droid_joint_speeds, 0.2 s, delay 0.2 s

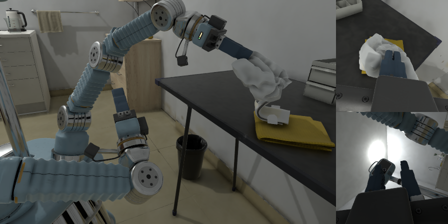R joints 17 46 41 87 70 103 -23, 450 -18 910, -57 61 55, -26 50 -83, 30. L joints -26 34 1 43 -39 47 19, 736 96 1020, 91 -9 -40, -9 -100 0, 2. Torso joints 241. Camera 741 -458 1104, -31 86 -41, 94 34 1

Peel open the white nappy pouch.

[0.00, 0.00, 0.00, 0.00, 0.00, 0.00, 0.00, 0.68, 0.20, 0.35, 0.01, -0.19, 0.08, -0.24, -0.06, 1.00, 0.000]
